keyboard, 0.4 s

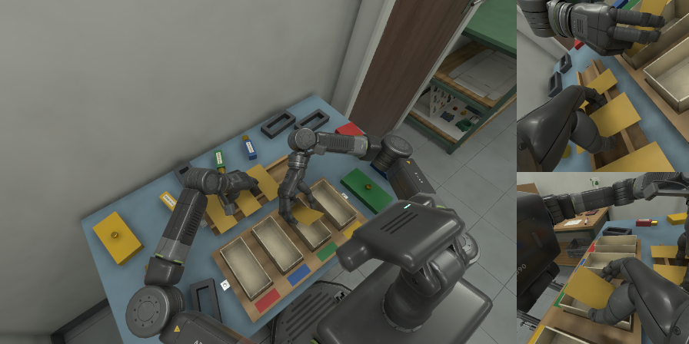R 126 709 309, 42 67 -60, -82 0 -57, 60, tips 15 9 124, 24 84 125, 6 84 125, -10 40 64, -22 39 58. L -57 755 386, 1 100 1, -81 1 -58, 60, tips 15 -10 124, 24 -84 125, 6 -85 125, -10 -41 64, -22 -39 58. Base. Camera 1586, -1 84 54, 100 1 0

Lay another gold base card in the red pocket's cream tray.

R> z7 thumb 0 -5 0 index 0 4 0 middle 0 3 0 L> x3
